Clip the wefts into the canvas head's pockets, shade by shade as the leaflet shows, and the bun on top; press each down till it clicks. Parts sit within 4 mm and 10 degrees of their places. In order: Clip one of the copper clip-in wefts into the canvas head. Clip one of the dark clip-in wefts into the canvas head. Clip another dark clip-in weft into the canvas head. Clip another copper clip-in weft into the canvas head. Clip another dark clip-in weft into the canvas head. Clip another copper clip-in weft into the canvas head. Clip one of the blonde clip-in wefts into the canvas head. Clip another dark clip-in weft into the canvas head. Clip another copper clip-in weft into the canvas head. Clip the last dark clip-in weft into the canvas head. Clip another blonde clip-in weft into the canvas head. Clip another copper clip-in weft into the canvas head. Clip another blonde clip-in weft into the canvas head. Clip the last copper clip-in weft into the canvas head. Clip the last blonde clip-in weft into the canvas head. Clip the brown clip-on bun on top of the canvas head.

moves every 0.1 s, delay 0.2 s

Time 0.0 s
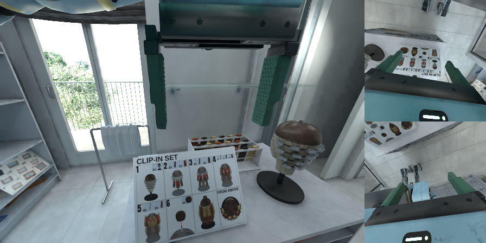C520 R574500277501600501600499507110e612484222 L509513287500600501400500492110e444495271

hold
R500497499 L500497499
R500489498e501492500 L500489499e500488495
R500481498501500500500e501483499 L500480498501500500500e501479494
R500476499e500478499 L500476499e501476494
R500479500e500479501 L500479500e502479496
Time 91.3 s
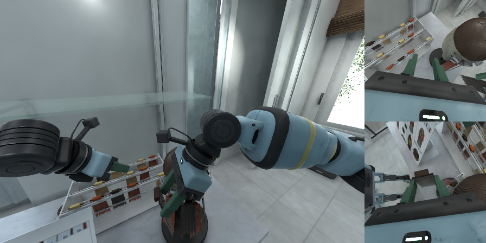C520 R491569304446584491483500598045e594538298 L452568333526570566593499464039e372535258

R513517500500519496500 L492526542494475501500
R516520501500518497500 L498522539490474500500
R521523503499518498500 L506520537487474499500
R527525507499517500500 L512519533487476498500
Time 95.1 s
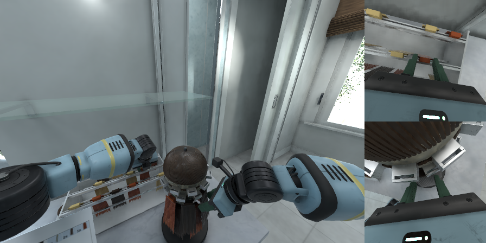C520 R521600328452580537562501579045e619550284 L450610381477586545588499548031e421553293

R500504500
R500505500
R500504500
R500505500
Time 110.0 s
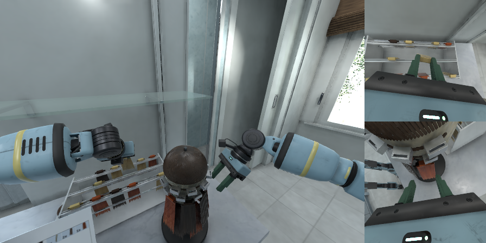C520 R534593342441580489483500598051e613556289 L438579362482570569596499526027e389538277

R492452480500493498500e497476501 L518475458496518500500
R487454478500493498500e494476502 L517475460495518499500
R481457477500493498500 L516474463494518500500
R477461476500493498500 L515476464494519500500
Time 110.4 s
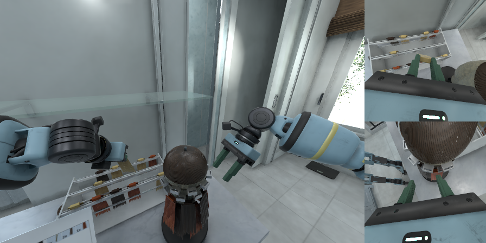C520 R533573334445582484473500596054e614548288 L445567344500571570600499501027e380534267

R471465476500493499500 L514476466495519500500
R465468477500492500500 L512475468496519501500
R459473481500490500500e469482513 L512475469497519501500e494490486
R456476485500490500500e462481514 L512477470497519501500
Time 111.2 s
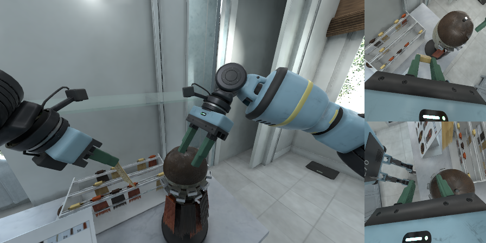C520 R502547317453583471449501586054e592531297 L457547315532578553586500449027e373526255

R462499488500493500500 L518499481497515502500
R469505488500495500500 L518503485497513502500
R477510490 L517508490497510502500
R484511492500499501500 L515510494498507502500
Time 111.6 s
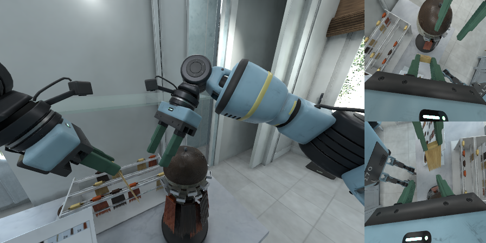C520 R485544312457583465438501579054e574528300 L464545306541581541571500429027e374525256

R491509494 L510509497499504501500
R495506496 L506506500500502500500
R498503498 L503504500500501500500
R499502500 L501502500
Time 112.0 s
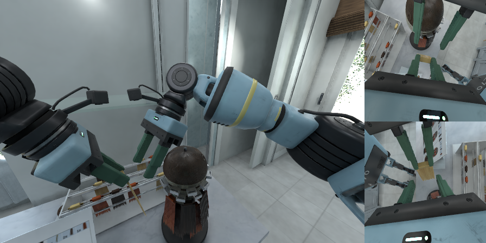C520 R478548309457583464437500577054e568530301 L470548303543583535564500423027e377525260

hold
hold
hold
R497505498
R494510496500500499500
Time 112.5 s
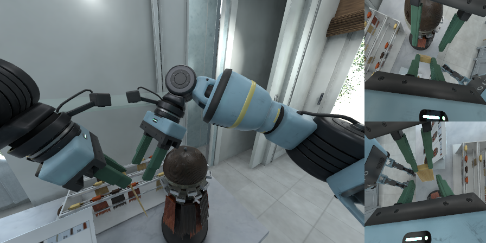C520 R478549308456583464437500578054e568530301 L470549303543583535564500423027e377526260

R492513494e496503501
R492513494e499501500
R494512495e499504501
R496509496e499503501
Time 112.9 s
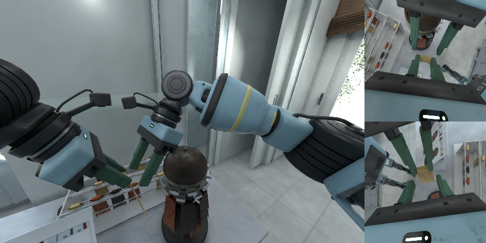C520 R476553307457583464437501578054e567531302 L470549303543583535564500423027e377525260

R497506497e499504501
R498504498e499504501
Re500500500
hold
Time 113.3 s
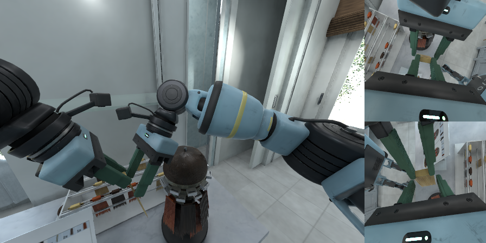C520 R473557305457583464437501578054e567533302 L470549303543583535564500423027e377526260

R500500500
hold
R500500500500501500479
hold
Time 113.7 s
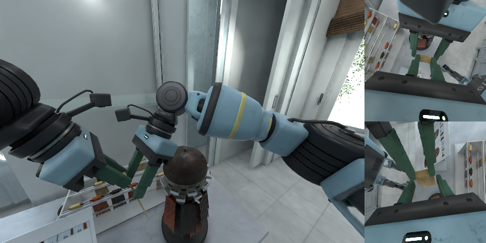C520 R473557305457583464437501578054e567533302 L470549304543583535564500423027e377526261

R500500500500500500500
hold
hold
hold
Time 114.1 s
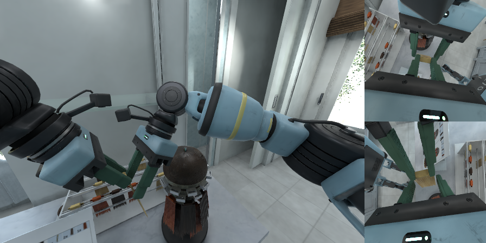C520 R473557305457583465437501578054e567533302 L470549304543583535564500423027e377526261

hold
hold
L500500500500500500514
L500500500500500500512
hold
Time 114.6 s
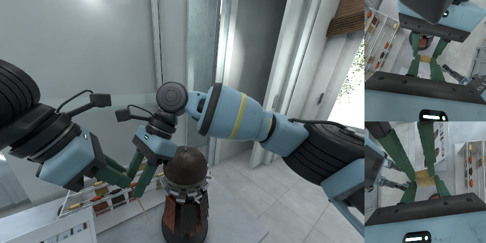C520 R473557305457583464437501578045e567533302 L470549304543583535564500423031e377526261

hold
R502501502 L498497499
R506504505 L495492498
R514507507 L490488498500497500500
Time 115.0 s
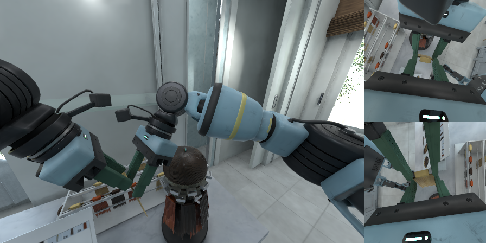C520 R473558305457583464437501578045e567533302 L470549303543583535564499423039e377526260

R525511508500500501500 L484487499499492501500
R537514505499501501500 L479492504499488501500
R546515499499503501500e548512494 L476500509499485501500e493498488
R550514494499504501500e553511489 L475512515499483501500
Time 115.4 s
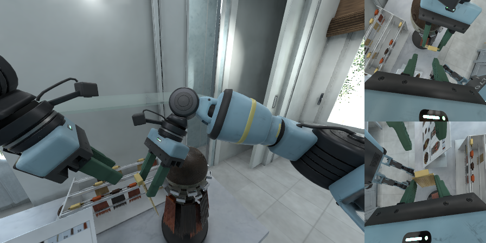C520 R481561308456583465438500578045e573536303 L465544303540584538569499428039e376524258

R552513492499505500500e554509484 L476524520500483501500
R552513496500506499500e552510480 L476536526501482500500
R552512502500506499500e547510478 L478544530502481499500
R551512511500506499500e542510477 L479548531502479499500
